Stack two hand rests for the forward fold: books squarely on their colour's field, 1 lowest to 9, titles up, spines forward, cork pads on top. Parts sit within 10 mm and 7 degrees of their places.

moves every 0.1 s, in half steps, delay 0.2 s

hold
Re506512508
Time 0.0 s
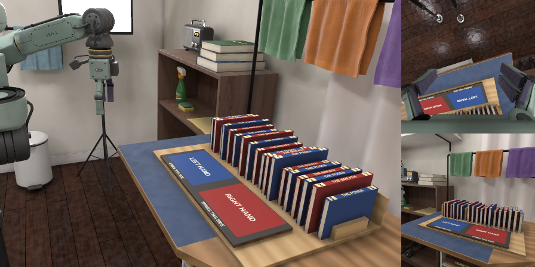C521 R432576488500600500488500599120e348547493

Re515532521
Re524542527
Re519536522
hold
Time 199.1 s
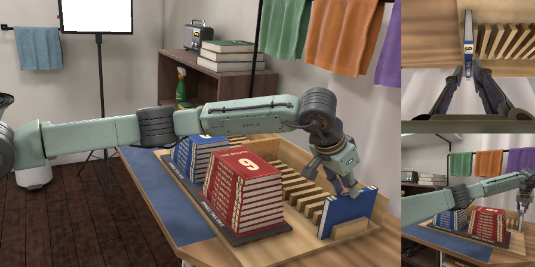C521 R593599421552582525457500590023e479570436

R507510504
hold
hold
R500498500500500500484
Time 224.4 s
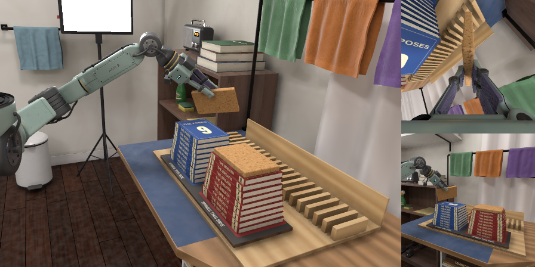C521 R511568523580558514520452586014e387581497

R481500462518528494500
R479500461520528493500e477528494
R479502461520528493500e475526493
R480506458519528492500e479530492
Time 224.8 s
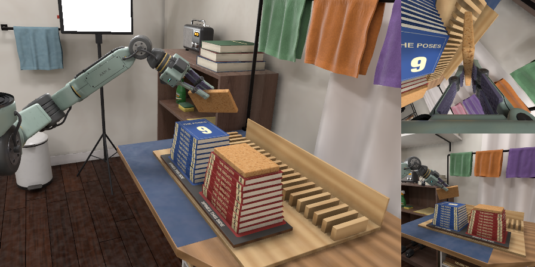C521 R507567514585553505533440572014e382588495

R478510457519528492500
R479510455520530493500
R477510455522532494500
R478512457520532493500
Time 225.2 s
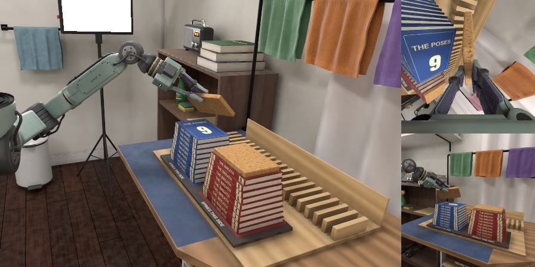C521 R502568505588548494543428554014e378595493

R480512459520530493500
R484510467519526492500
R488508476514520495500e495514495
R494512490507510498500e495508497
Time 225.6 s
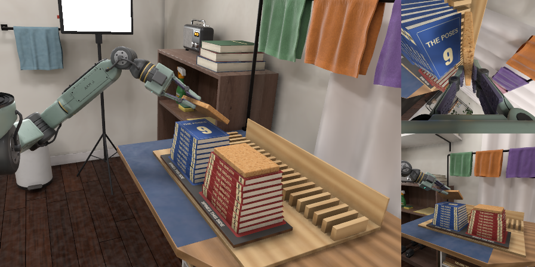C521 R498571496588545482548418531014e377602491

R499514498
R500510500
R500504500
hold
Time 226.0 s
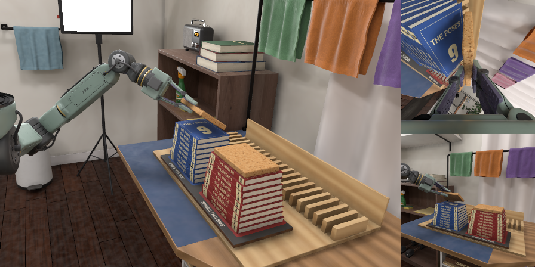C521 R496573494587544478549416524014e376604491

hold
R500514500
R500524500500502500519
R500518500
R500506500500500500500
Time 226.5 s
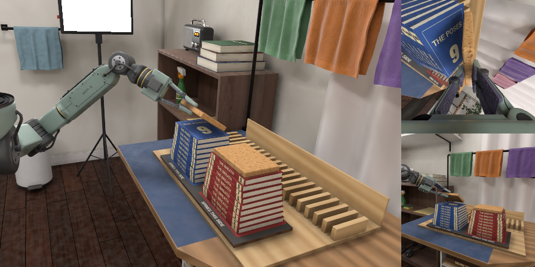C521 R496575494587545478549416524014e375606490

hold
hold
hold
hold
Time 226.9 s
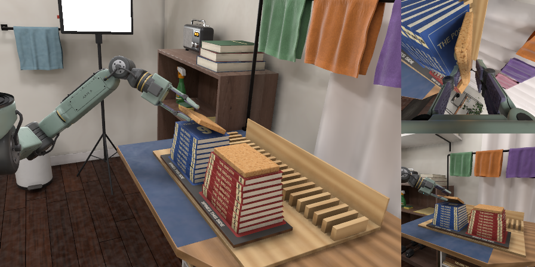C521 R496577494587545478549416524033e375607490

R497508497498500506500
R491516496495500511500
R487522494493500513500
R485524494495500511500
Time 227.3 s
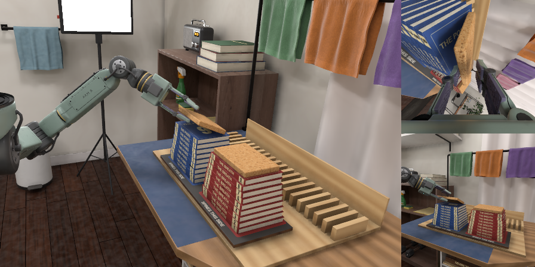C521 R496579493585547477552418525033e375606490

R480522491498500508500e481502495
R476518488e475506491
R481512485
R492508481
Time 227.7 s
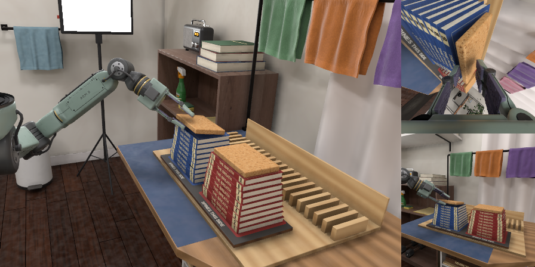C521 R491583491582552476557422527033e371607489

R512500493
R527492507
R517486507
R496482499500500500507
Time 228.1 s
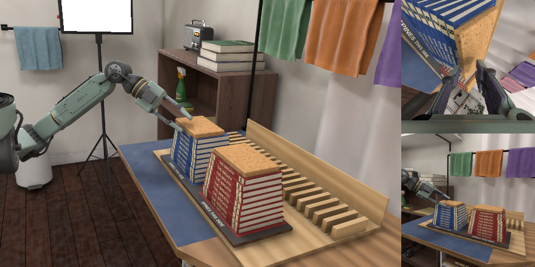C521 R493583490582552476557422527033e373607489

R477468500
R467454508500500500540
R460444512498500499540e478466505
R457442513498500499540
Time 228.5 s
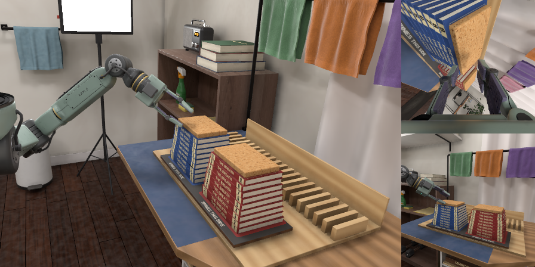C521 R489577491582552476557422527045e372603490

R457440515500500500540
R463446515500500500540
R471456515500500500540
R481470509500500500540e491480502
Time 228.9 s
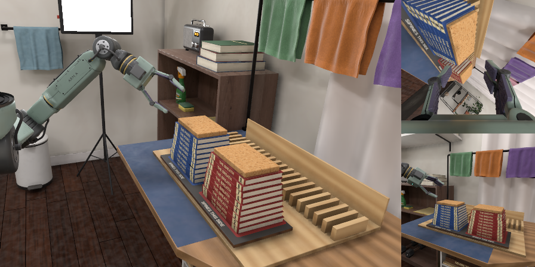C521 R480564494582551476557422528079e368596491

R491484504500500500533e492488500
Re496492501
hold
hold
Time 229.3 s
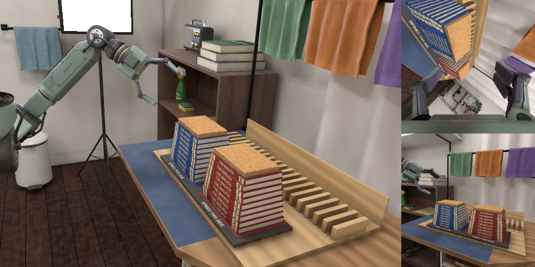C521 R478560495582552476557422527113e367593491

hold
hold
hold
hold
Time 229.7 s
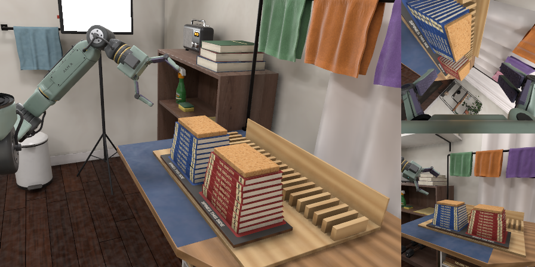C521 R478560495582552476557422527120e367593491

hold
hold
hold
hold
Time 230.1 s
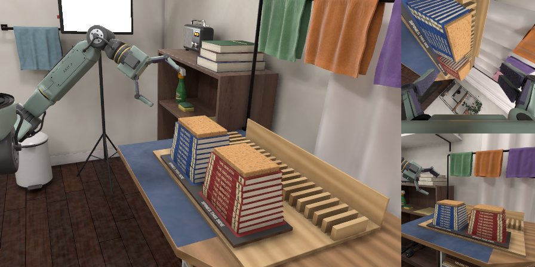C521 R478560495582552476557422527120e367593491

hold
hold
hold
hold
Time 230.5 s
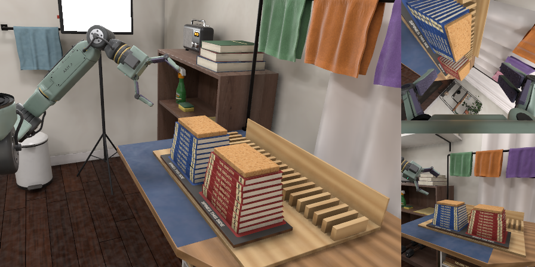C521 R478560495582552476557422527120e367593491

done
